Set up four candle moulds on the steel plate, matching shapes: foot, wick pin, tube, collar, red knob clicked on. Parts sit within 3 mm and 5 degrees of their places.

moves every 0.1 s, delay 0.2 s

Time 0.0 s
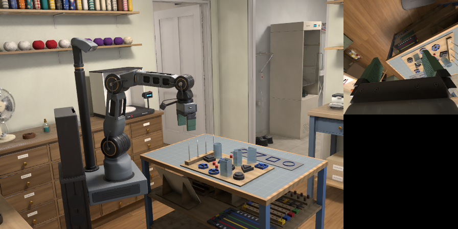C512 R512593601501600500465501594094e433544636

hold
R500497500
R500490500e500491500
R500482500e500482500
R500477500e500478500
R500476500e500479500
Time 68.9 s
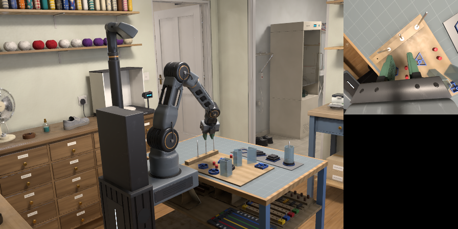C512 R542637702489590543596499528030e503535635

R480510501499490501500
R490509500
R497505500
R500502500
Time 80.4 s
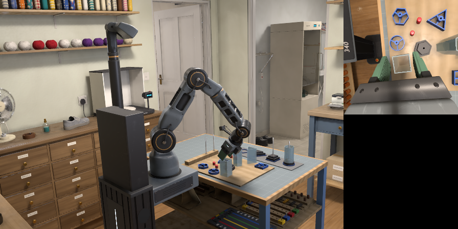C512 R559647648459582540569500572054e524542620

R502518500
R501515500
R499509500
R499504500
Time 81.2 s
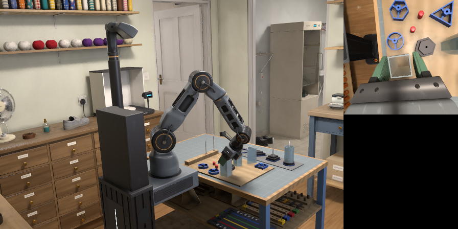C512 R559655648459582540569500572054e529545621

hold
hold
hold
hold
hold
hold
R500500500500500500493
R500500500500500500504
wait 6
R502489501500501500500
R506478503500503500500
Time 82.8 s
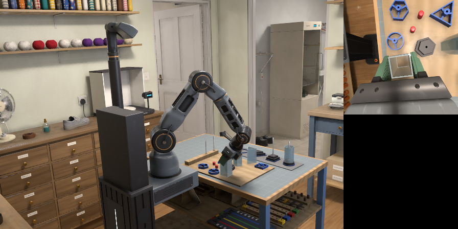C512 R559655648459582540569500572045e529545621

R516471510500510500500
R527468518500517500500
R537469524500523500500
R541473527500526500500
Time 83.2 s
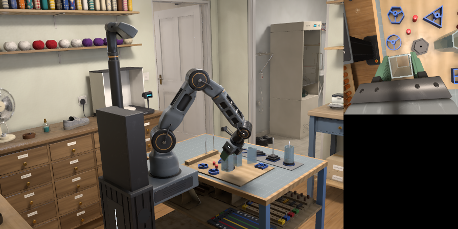C512 R564645651464582544576500565045e524542621

R544477528500527500500
R545479528501528500500
R546481528501529499500
R546482528500530499500
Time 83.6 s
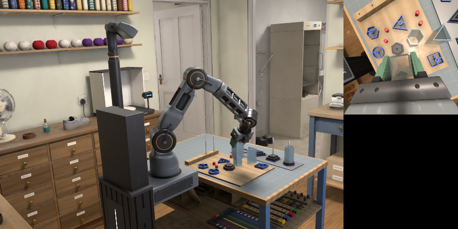C512 R580635661479582553593500537045e523542622

R547483528500530499500
R547483528500530499500
R547484528500531499500
R547486527500531499500
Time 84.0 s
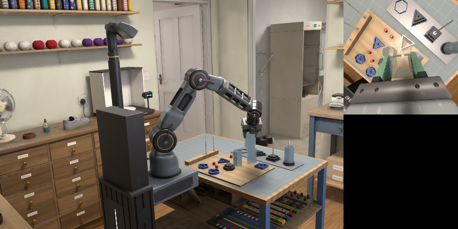C512 R599627673504582557600499495045e526544626

R545488525500529499500
R542489523500527499500
R539492521500526499500
R535496519499524498500
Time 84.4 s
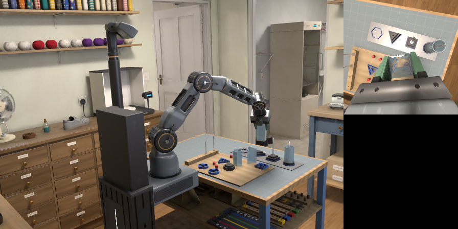C512 R619620684528582550588499452045e530548632

R528503515499518498500
R520511511500513499500
R512526506500508500500
R504539502
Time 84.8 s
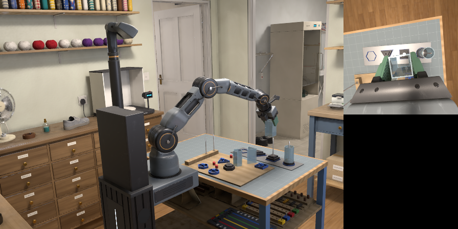C512 R633618693544582538567498426045e536556639

R500546500
R500547500
R500540500
R500529500
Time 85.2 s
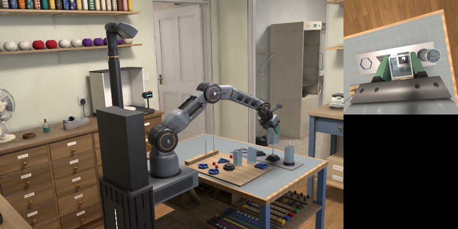C512 R636633694546582535562498422045e541563642

R499516499
R500506499
hold
R500500500
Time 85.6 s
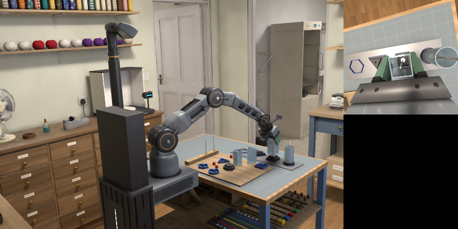C512 R636646694546582535562498422045e544568644

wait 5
R500503501
R501505501500499500500
R501506501
R501505500
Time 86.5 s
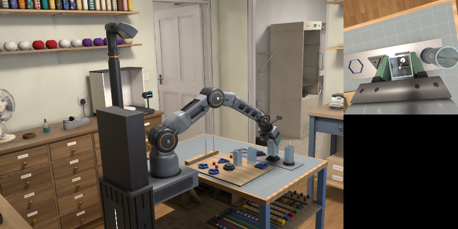C512 R636647694546582535562498422045e544569644

R500506500
R500506500
R500505500
R500503500
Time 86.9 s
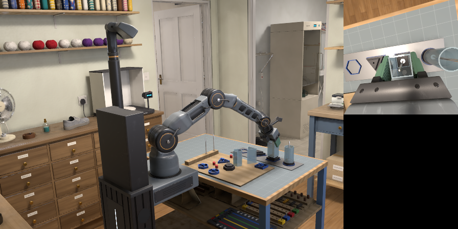C512 R637650694546582535563498422045e545571644

R500502500
hold
hold
R500501500500500500510
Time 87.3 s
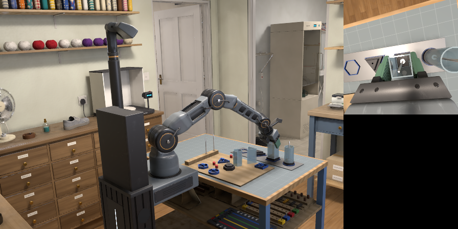C512 R637651694546582535563498422045e545571644

R500501500500500500509
hold
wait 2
R500500500
hold
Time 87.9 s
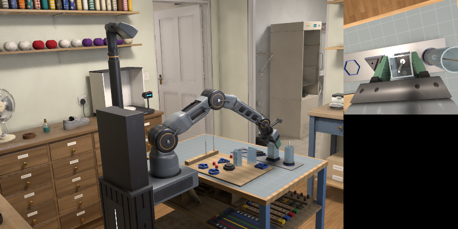C512 R637651694546582535563498422054e545571644

hold
R499489499
R497477499
R491468496500499500500
R482467493500498500509
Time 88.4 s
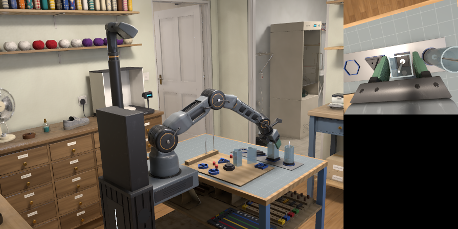C512 R636650694546582535563498422054e545570644

R469473488500497500500
R458482484500496500500
R452492482500495501500
R450499480500495501500
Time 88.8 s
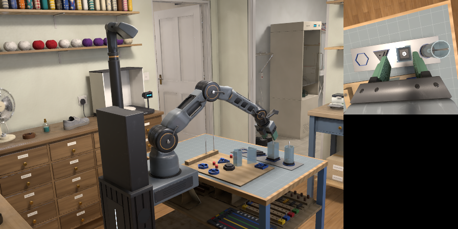C512 R629637691545581536565498424054e537558640

R450505480500495501500
R450509481500494501500
R451512481500494501500
R454513481500495500500
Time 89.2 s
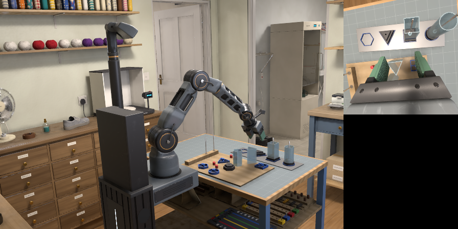C512 R605636682542582540571499429063e521542633

R457515483500495500500
R460517484500495501500
R464519486500495501500
R468521487500496500500
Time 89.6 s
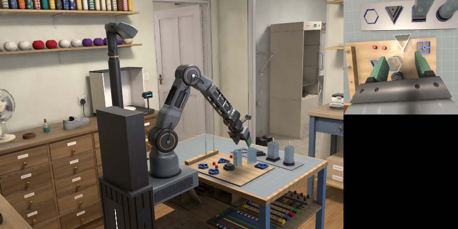C512 R588640676539581543575498434063e515538629

R473525489500497500500
R478527491500497500500
R486527495
R493523497500499500500
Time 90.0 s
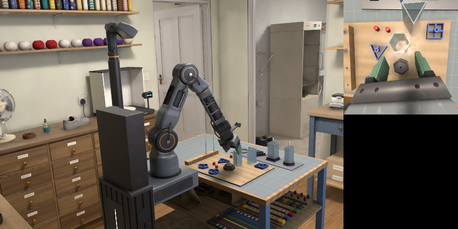C512 R574649670536582545579499439063e513537628

R497515499
R499507500
hold
hold
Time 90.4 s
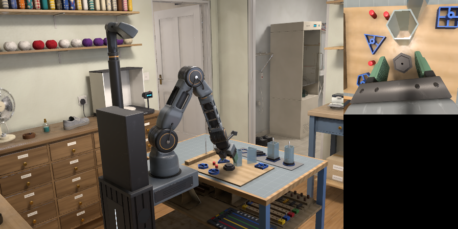C512 R570659669535582546580499440063e519541631

hold
R500508500
R500516500
R501518500
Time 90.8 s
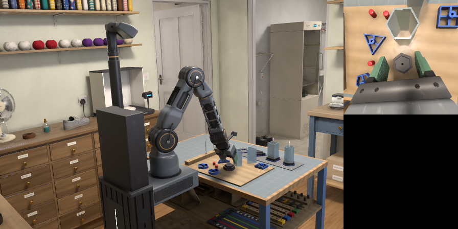C512 R570660669535582546580499440063e520541631

R500515499
R500509499
R500504500
hold
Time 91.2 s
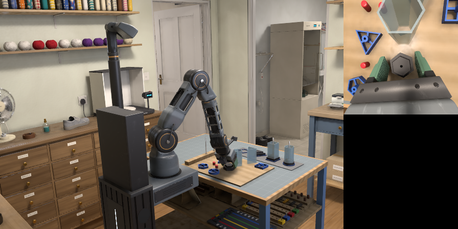C512 R570667669535582546580499440063e526545634

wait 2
R500500500500500500460
R500500500500500500460
R500500500500500500460
R500500500500500500460
